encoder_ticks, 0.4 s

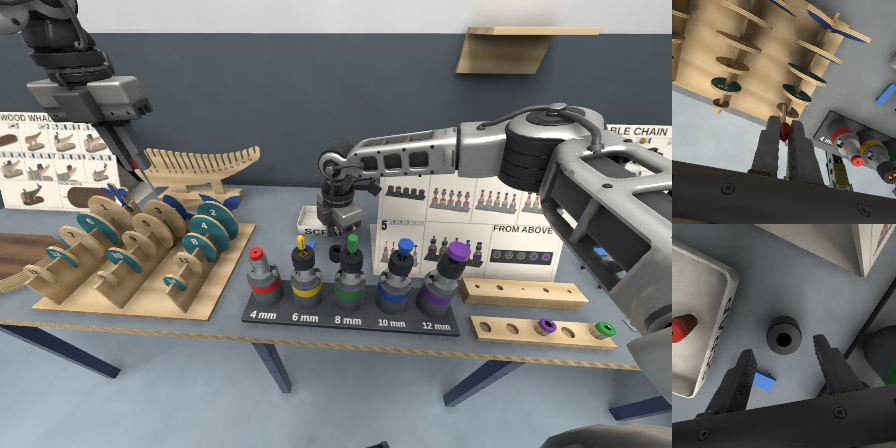R joints 94 23 -108 81 -84 74 -54, 505 -103 66, 1 0 -100, -94 -34 -1, 58. L joints 111 33 -96 62 -77 103 -155, 547 244 287, 0 0 -100, -8 -100 0, 10. Torso joints 431. Base. Camera 122 -18 462, 73 -16 -66, -21 -98 0
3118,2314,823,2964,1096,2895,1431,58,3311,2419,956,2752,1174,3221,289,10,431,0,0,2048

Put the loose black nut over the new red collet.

3098,2310,816,2956,1083,2878,1431,58,3311,2419,956,2752,1174,3221,289,0,431,0,0,2048
